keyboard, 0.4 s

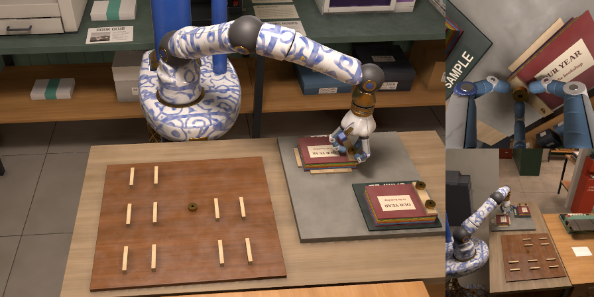R 368 931 1040, 0 100 0, -34 1 94, 34, tips 0 -25 133, 21 12 133, -22 12 132. Base. Camera 995, 0 66 75, 100 0 0

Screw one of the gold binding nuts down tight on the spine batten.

> q43
